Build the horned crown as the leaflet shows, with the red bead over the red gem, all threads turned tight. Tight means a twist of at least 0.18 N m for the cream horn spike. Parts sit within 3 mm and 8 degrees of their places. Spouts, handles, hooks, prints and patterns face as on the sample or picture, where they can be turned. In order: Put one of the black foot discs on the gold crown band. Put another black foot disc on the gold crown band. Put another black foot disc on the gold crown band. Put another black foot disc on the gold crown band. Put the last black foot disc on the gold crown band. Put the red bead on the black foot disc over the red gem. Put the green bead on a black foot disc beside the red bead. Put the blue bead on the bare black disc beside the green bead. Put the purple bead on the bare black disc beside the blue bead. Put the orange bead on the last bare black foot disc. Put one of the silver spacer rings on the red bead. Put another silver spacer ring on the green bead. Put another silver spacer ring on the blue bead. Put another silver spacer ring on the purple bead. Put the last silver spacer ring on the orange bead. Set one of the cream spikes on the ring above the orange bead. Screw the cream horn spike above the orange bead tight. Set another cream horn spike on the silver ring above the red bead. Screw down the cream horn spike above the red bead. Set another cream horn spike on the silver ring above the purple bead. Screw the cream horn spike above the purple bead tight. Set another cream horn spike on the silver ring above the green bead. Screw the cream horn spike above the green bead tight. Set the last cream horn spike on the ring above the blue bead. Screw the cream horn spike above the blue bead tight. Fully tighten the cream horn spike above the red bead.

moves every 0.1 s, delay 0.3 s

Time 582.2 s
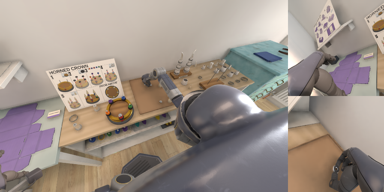C552 R505649401497600504442496581007t518530607i518562608m507544568r491540560l479540554e559617313 L377609259455583534566556450096t515512623i521394624m504394625r487393622l472396602e478624236 E463552

R480487454499493500500
R480491453500493500500e499510485
R480493452500493500500e498510486
R480492452499494500500e496510487
R479492452499494500500e493509488
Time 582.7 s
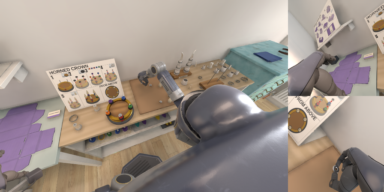C552 R497633385497600503436495577007t518530607i518562608m507544564r490542558l478541552e559619310 L377609259455583534566556450096t515512623i521394624m504394625r487393622l472396602e478623236 E463552

R480493453500494499500e493508489
R480493453500494500500e492507490
R480493454499493500500
R483496459499494500500
R486500467500495500500
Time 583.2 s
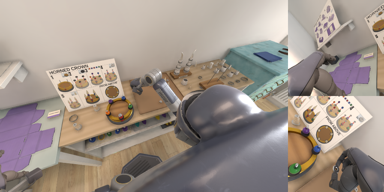C552 R486629360497600504428496569007t518530607i518562608m507544564r490542558l478541552e557624302 L377609259455583534566556450096t515512623i521394624m504394625r487393622l472396602e478624236 E463552

R491505478
R495508488499499500500
hold
R500502499
hold
